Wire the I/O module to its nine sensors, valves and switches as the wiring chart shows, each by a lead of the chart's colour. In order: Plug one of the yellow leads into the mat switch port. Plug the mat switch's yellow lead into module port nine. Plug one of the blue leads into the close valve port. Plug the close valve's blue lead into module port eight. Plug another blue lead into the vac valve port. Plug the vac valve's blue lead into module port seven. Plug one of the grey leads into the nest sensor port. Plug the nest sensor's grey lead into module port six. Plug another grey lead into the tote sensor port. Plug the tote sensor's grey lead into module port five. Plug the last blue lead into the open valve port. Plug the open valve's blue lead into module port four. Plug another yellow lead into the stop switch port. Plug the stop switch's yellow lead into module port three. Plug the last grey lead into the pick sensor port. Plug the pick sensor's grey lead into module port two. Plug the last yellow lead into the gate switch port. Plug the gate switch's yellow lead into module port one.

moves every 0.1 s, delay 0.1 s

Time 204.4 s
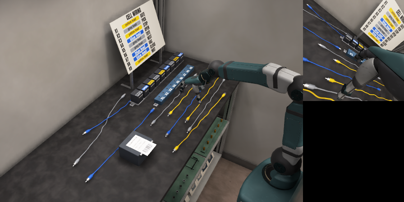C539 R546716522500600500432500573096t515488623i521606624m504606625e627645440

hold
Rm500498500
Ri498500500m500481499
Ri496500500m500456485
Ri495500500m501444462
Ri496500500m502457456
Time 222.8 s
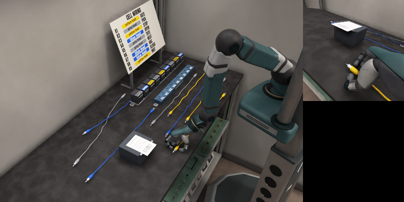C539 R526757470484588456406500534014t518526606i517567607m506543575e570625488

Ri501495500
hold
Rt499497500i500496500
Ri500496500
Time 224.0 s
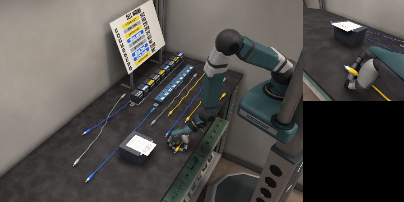C539 R526757470484588456406500534007t518527606i519554608m506543574e570625488

Rt501518492i503486489m500500497
R500497500t501515493m500500497
R500490500t502515493i504482489m500500497
R500481500t502512494i504482489m500500497
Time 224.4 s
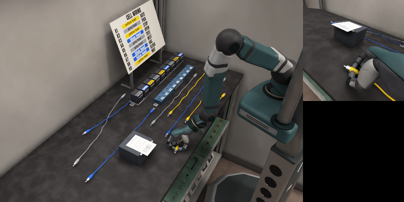C539 R526756470484588456406500534001t517533606i519555608m506544570e571623488

R500471500t501507496i503485492m500500497
R500474500t500503497i502489493m500500497
R501487500m500500497
R500497500m500500497
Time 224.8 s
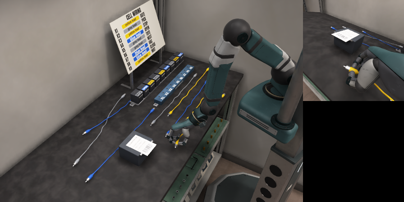C539 R526747470484588456406500534002t517533607i523555610m506544567e577615489

Rt501504497m500500497
hold
hold
R501496501t503505496m500501499
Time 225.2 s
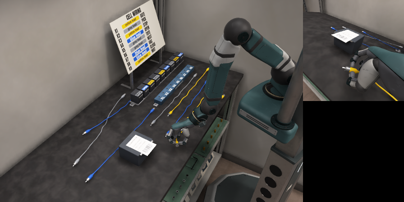C539 R526746470484588456406500534001t516533607i525554609m506544564e577615489

R505474508500502499500
R510451517501503498500
R515441524502503497500t504505495i496488492
R518443528505502494500t504507494i496487491
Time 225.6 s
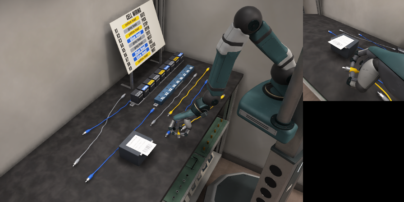C539 R529729476484589458407502538001t517533607i524555609m506545563e592600495

R521449533508500491500t504509494i498485490
R525455539511497488500t503511493i502483489
R529460544512495486500t502512492i503482488
R531463546512494485500t501514491i504481487
